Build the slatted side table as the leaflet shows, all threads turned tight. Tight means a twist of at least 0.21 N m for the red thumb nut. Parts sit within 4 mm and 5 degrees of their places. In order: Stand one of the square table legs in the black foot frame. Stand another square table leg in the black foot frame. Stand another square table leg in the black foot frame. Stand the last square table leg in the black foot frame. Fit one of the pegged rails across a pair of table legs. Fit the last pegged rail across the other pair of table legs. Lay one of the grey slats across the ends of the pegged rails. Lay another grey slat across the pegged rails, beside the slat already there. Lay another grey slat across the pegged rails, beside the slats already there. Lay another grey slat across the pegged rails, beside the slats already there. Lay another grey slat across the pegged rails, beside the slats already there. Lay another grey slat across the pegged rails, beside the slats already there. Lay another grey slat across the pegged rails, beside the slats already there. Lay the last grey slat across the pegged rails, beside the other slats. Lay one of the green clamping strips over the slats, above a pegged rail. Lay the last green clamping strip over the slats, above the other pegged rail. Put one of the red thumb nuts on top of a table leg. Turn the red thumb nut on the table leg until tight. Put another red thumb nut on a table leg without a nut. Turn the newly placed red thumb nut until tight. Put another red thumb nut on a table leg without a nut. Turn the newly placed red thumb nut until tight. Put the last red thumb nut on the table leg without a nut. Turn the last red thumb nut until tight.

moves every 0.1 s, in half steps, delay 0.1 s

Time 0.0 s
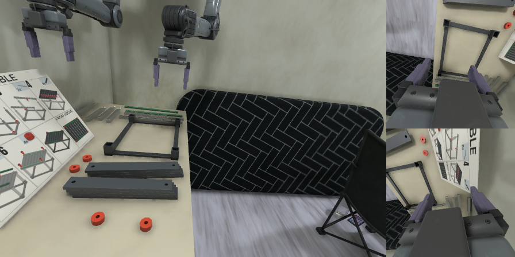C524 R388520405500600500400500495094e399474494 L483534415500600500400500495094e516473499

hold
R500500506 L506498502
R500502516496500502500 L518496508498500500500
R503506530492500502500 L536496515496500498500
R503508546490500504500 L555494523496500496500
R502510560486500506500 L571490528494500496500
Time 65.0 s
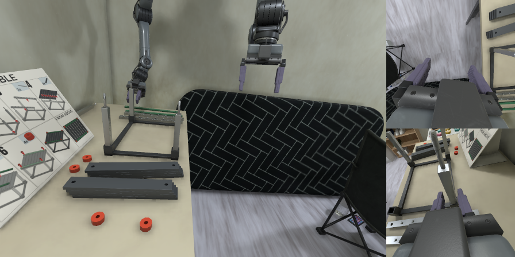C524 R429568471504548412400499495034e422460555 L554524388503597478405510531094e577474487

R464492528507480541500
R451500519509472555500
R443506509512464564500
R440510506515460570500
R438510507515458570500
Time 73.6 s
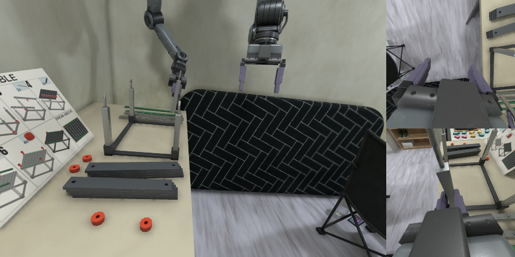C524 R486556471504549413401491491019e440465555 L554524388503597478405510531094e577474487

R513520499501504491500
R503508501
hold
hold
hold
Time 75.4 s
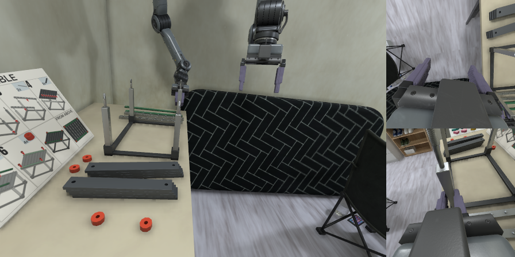C524 R489565471504547412400500495019e449468549 L554524388503597478405510531094e577474487

R500512500
R500510500
R500510500
R500510500
R500510500
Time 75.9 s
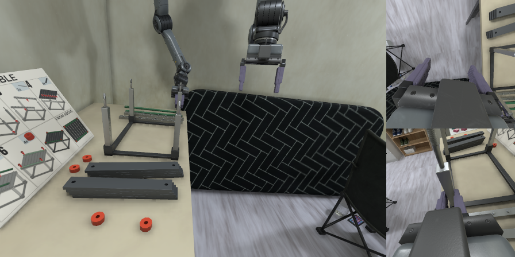C524 R490568471504548412400500495019e452469547 L554524388503597478405510531094e577474487

R500510500
R500508500
hold
hold
R500502500500500500515
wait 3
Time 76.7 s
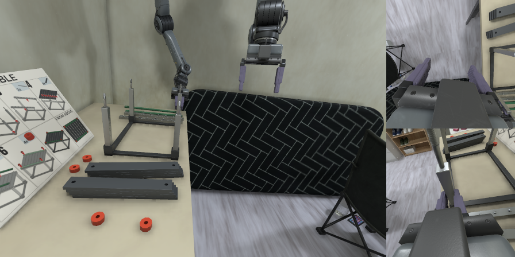C524 R490570471504547412400500495019e454469546 L554524388503597478405510531094e577474487

hold
hold
hold
hold
hold
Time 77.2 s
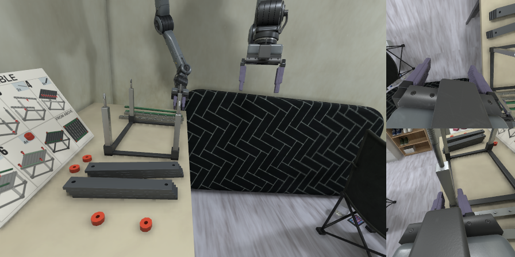C524 R490571471504548412400500495034e454469546 L554524388503597478405510531094e577474487

hold
R499496507
R499492513
R500486524
R498480531501500497500
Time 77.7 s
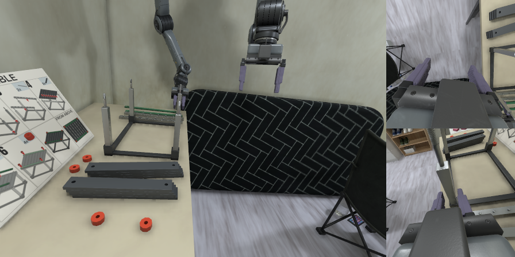C524 R489570472504548412400500495034e453469547 L554524388503597478405510531094e577474487

R494472535508504492500e463482536
R487462532513512486500e449476544
R482452523522520475500e441466554
R478448514531526465500
R471450504537536460500
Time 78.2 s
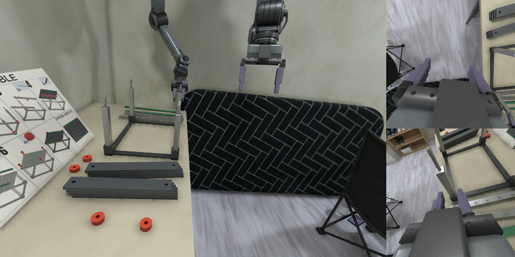C524 R487561481503556417401511505034e442463558 L554524388503597478405510531094e577474487

R470458496543542458500
R472476495545548459500
R468494496545552463500
R469512498545556468500
R469526498545558472500e522512490
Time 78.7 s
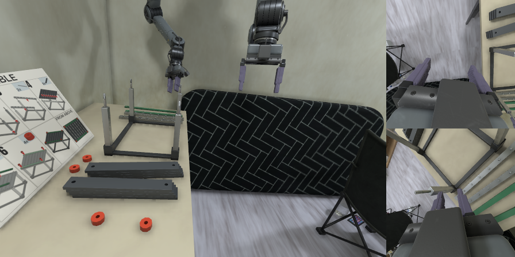C524 R479552481501584446423535553034e434455567 L554524388503597478405510531094e577474487

R469534498544560477500
R468538501542560482500
R473540503540558487500
R477542501538552492500
R482544499529540496500
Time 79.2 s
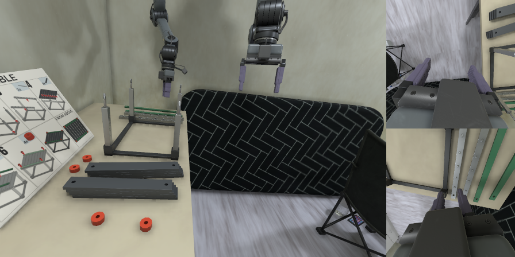C524 R470561481500599484473516595034e446460562 L554524388503597478405510531094e577474487

R487546501519526498500
R492544501511514500500
R497538499
R500528500
R498518501
